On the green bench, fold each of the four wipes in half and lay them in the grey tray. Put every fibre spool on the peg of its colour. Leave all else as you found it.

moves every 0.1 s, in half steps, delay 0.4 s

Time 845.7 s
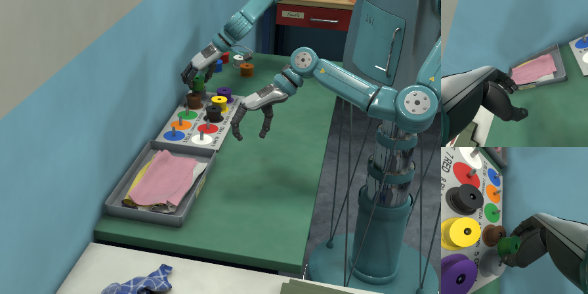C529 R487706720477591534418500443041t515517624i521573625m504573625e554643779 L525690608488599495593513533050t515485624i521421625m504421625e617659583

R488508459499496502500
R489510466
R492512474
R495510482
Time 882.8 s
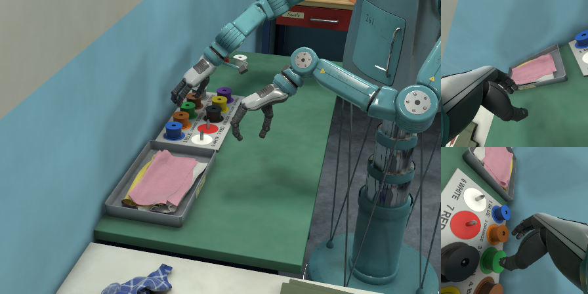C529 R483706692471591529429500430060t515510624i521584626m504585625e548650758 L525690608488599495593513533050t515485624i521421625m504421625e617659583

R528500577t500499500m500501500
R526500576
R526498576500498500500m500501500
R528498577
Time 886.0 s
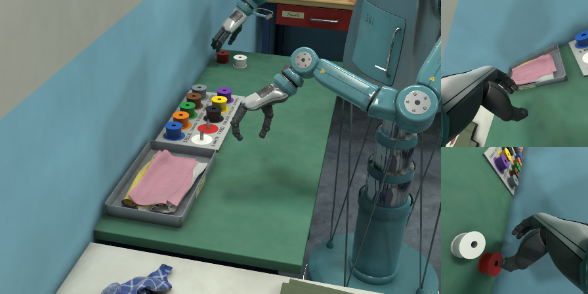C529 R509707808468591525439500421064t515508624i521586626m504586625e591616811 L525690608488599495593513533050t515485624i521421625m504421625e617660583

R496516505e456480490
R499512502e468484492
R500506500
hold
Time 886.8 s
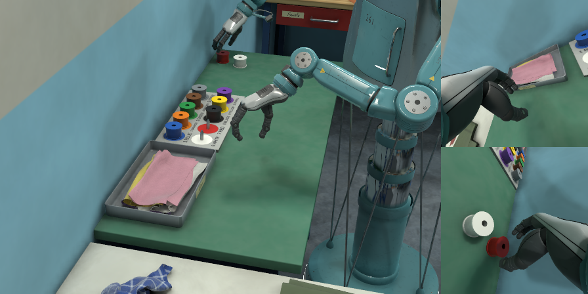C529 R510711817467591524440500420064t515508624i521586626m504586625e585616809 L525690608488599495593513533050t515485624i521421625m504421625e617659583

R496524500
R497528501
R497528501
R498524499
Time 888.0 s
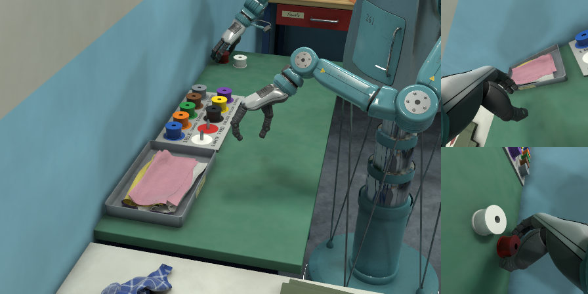C529 R509721817467591525440500420064t515508624i521586626m504586625e571619802 L525690608488599495593513533050t515485624i521421625m504421625e617659583

Rt500505500i500496500m500495500
Rt500504500i500495500m500495500
Rt500504500i500495500m500495500
Rt500504500i500495500m500495500
Rt500504500i500494500m500495500
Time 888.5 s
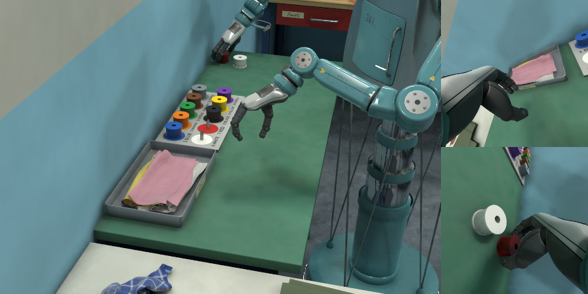C529 R509721817467591525440500420055t515512624i521582626m504581625e571619802 L525690608488599495593513533050t515485624i521421625m504421625e617659583

Rt500499500i500494500m500495500
Rt500503500i500498500m500499500
Rt501508499i500497499m500500499
Rt501513498i500496499m500499499
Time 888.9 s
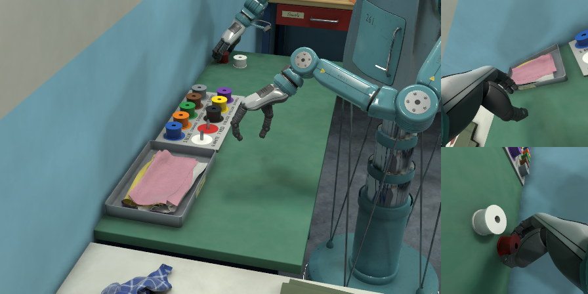C529 R509721817467591525440500420045t515516624i521577626m504576626e571619802 L525690608488599495593513533050t515485624i521421625m504421625e617659583

Ri500495499
Ri500492499m500495499
hold
hold
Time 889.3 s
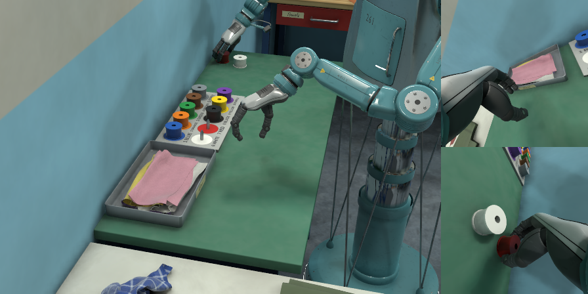C529 R509721817467591525440500420043t515517624i521575626m504575625e571619802 L525690608488599495593513533050t515485624i521421625m504421625e617659583

R500492500t500511499
R500484500
R500476500
R500470500
R503462499498500499500
R504458495e549482523
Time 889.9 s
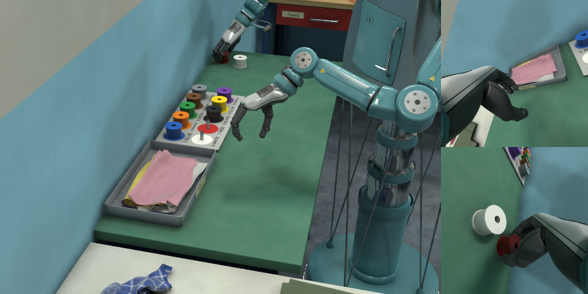C529 R508720817467591525440500420042t515517624i521575626m504574625e571618803 L525690608488599495593513533050t515485624i521421625m504421625e617659583

R504460486500502500500e542480518 Le500498500
R505468471500504500500
R501480450500508500500
R498488433500512500500
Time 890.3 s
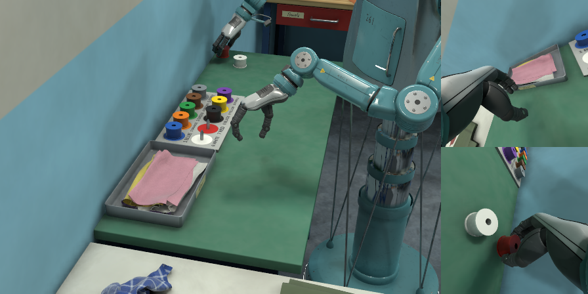C529 R509714816467591525440500420042t515517624i521574626m504574625e579615807 L525690608488599495593513533050t515485624i521421625m504421625e617659583

R500492425500512500500
R500494425498512499500
R501496423498512499500
R499496422500512500500
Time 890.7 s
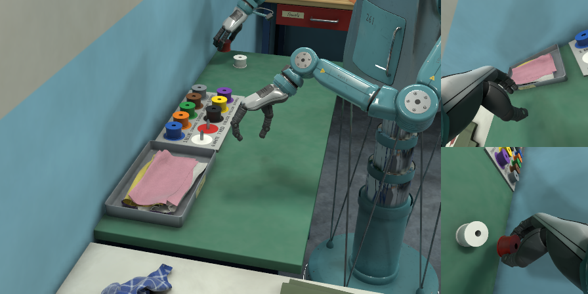C529 R509707810468591526437500423042t515517624i521574626m504574625e587611810 L525690608488599495593513533050t515485624i521421625m504421625e617659583

R501496423500514500500
R501496423498514499500
R498494424500512500500
R498496424500510500500
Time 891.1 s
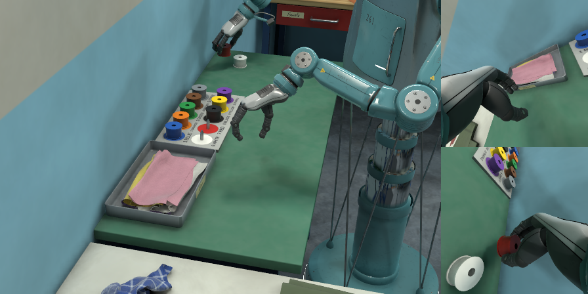C529 R509706795471591528430500429042t515517624i521574626m504574625e587609810 L525690608488599495593513533050t515485624i521421625m504421625e617659583

R496498425500508500500t502512498m500497499
R492500423500506500500
R490500422500506500500
R489500424500506500500
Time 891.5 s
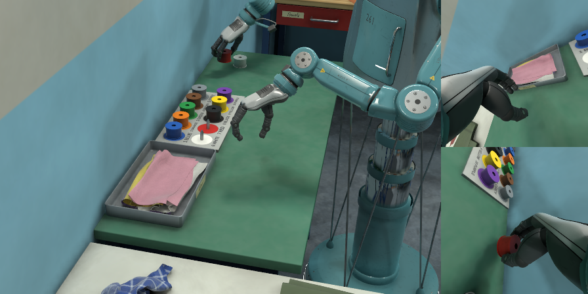C529 R510705778474591531423500436042t515517624i521574626m504574625e583610809 L525690608488599495593513533050t515485624i521421625m504421625e617659583

R491500425500504500500
R491500425500504500500
R492500423500504500500
R490500422500504500500
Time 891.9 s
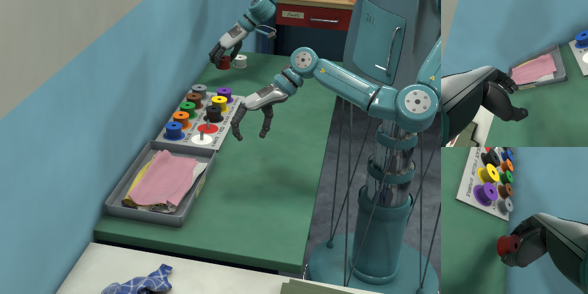C529 R508705762476591533420500441042t516517624i521575626m504574625e575614805 L525690608488599495593513533050t515485624i521421625m504421625e617659583

R489500424500506500500
R491500425499506502500
R491500425499504502500
R491502425500504500500
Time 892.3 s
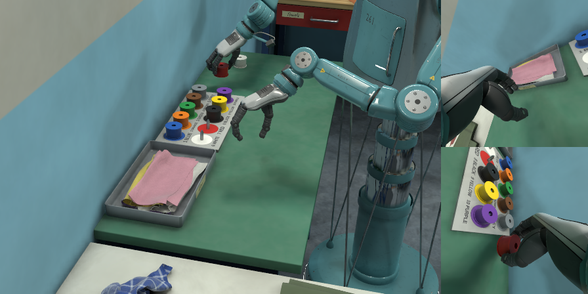C529 R506705746477591534418501443042t516517624i521575626m504574625e565619798 L525690608488599495593513533050t515485624i521421625m504421625e617659583

R489500424500504500500
R490500422500504500500e456516438
R491500425500506500500
R491500425500506500500t500511498
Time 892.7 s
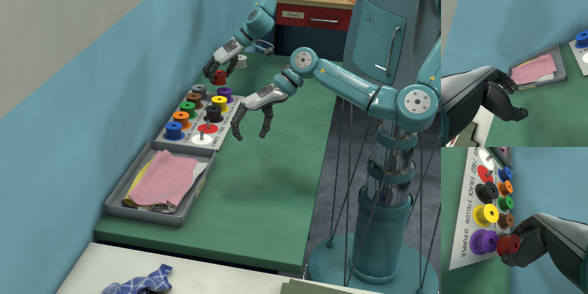C529 R505705730478591534415500447042t516517624i521575626m504574625e555625788 L525690608488599495593513533050t515485624i521421625m504421625e617659583

R492498423
R492500423500504500500
R491500425500506500500
R490500427e480510429
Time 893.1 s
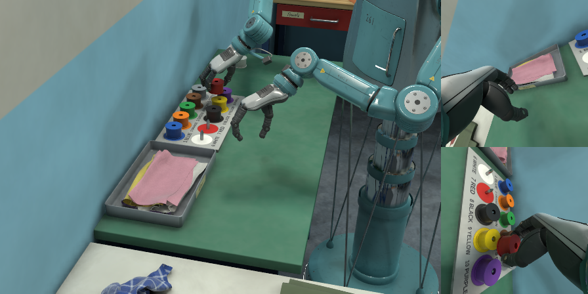C529 R503705714480591535414500450042t516517624i521575626m504574625e546629775 L525690608488599495593513534050t515485624i521421625m504421625e617659583

R491500434499504502500e485506433
R491500438499504502500
R494504446
R494508455500502500500
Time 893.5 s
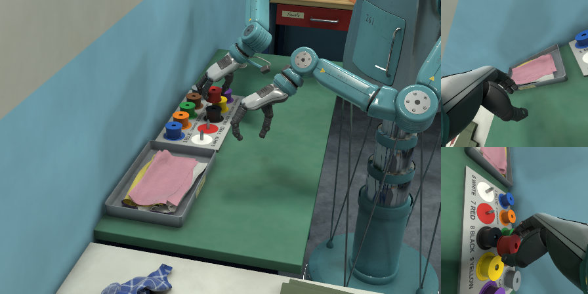C529 R501705697482591536412501453042t515517624i521575626m504574625e540634760 L525690608488599495593513534050t515485624i521421625m504421625e617659583

R495512464
R495514469
R496512476
R497508483
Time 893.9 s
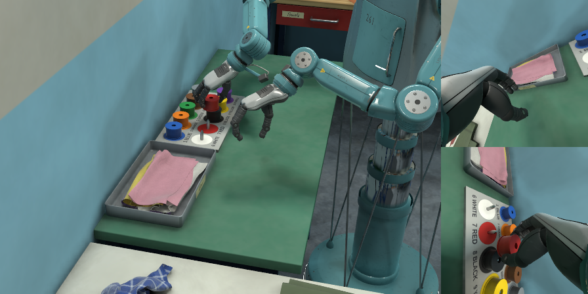C529 R499706684482591536411500455042t515517624i521575626m504574625e538635746 L525690608488599495593513533050t515485624i521421625m504421625e617659583

R497504492
R499502497
hold
hold
